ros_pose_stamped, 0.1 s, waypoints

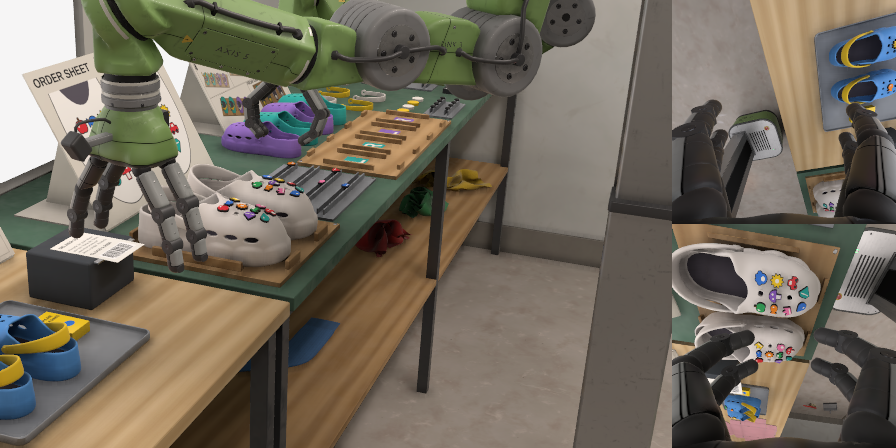R 480 -7 177, 4 20 -98, -99 -15 -8, 58, tips 18 -37 137, 18 38 138, -18 37 138, -18 -37 138. L 414 593 227, 0 -1 -100, 97 -26 0, 126, tips 18 74 147, 18 -74 147, -18 -74 147, -18 74 147. Base. Camera -87 1448 626, 28 -89 -36, -95 -32 4
right_pose: {position: {x: 0.4802, y: -0.0066, z: 0.1774}, orientation: {x: -0.756, y: 0.646, z: 0.049, w: 0.093}}
right_gripper: {position: 0.0584}
right_thumb: {thumb_x: 0.0179, thumb_y: -0.0365, thumb_z: 0.1372}
right_index: {index_x: 0.0184, index_y: 0.0379, index_z: 0.1382}
right_middle: {middle_x: -0.0184, middle_y: 0.0373, middle_z: 0.1379}
right_ring: {ring_x: -0.0184, ring_y: -0.0372, ring_z: 0.1380}
left_pose: {position: {x: 0.4140, y: 0.5934, z: 0.2274}, orientation: {x: 0.794, y: 0.608, z: -0.002, w: 0.002}}
left_gripper: {position: 0.1261}
left_thumb: {thumb_x: 0.0184, thumb_y: 0.0740, thumb_z: 0.1466}
left_index: {index_x: 0.0184, index_y: -0.0741, index_z: 0.1465}
left_middle: {middle_x: -0.0184, middle_y: -0.0741, middle_z: 0.1465}
left_ring: {ring_x: -0.0184, ring_y: 0.0741, ring_z: 0.1465}
base: {forward: 0.0000, left: 0.0000, turn_left: 0.000}

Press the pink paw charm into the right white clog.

right_pose: {position: {x: 0.4861, y: -0.0707, z: 0.1968}, orientation: {x: -0.701, y: 0.710, z: 0.051, w: 0.050}}
right_gripper: {position: 0.0586}
right_thumb: {thumb_x: 0.0179, thumb_y: -0.0375, thumb_z: 0.1382}
right_index: {index_x: 0.0184, index_y: 0.0382, index_z: 0.1387}
right_middle: {middle_x: -0.0184, middle_y: 0.0373, middle_z: 0.1380}
right_ring: {ring_x: -0.0184, ring_y: -0.0372, ring_z: 0.1381}
left_pose: {position: {x: 0.4141, y: 0.5938, z: 0.2270}, orientation: {x: 0.796, y: 0.605, z: -0.002, w: 0.002}}
base: {forward: -0.0001, left: -0.0001, turn_left: 0.000}
